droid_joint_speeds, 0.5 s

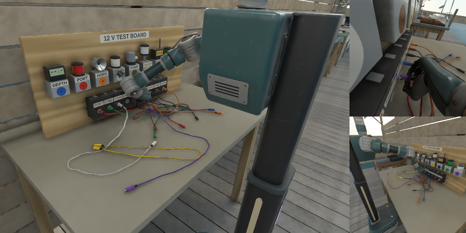R joints 75 18 -115 66 -137 89 -8, 656 -194 64, 50 -17 -85, -13 -98 13, 0, tips 17 36 106, 18 57 108, 6 45 63, -10 44 55, -22 42 50. Torso joints 757. Base. Camera -169 574 557, 53 -71 -46, -78 -62 5

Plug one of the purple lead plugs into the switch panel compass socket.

[0.01, -0.02, 0.00, -0.05, 0.01, -0.03, -0.05, 1.00, 0.001, 0.003, -0.004, 0.001, -0.003, -0.004, 0.000, 0.000, 0.000, 0.000, 0.000, 0.000, 0.000, 0.000, 0.000, 0.000, 0.000, 0.000, 0.000]
